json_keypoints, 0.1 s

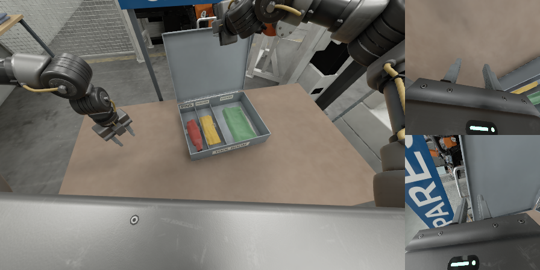R 751 -25 1258, 83 34 -44, -38 -23 -89, 24. L 399 329 1002, 0 0 -100, 82 -58 0, 50. Base. Head 2 58. Camera 119 2 1494, 53 2 -85, 4 -100 0
{"right": {"points": [651.3, -65.7, 1311.2, 759.2, -19.8, 1277.7, 742.5, -30.0, 1238.5]}, "left": {"points": [398.7, 329.2, 1121.8, 427.2, 308.7, 1001.8, 370.0, 349.1, 1001.8]}, "base": [0.0, 0.0, 0.000], "head": [0.036, 1.013]}

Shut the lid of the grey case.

{"right": {"points": [688.1, -52.5, 1319.4, 800.7, -13.4, 1293.4, 784.9, -19.4, 1252.9]}, "left": {"points": [378.8, 347.1, 1123.0, 407.6, 328.3, 1002.8, 348.8, 366.3, 1003.2]}, "base": [-0.1, 0.0, 0.000], "head": [0.038, 1.013]}
